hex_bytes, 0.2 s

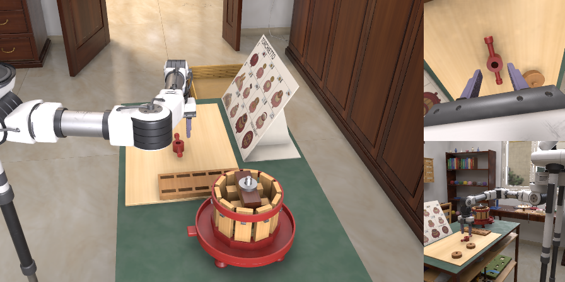R -94 789 1202, 0 100 1, -99 0 -15, 53. Base. Camera 858, 1 56 83, 100 -2 0

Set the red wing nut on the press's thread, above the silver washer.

80880E8B5800800800842800800800
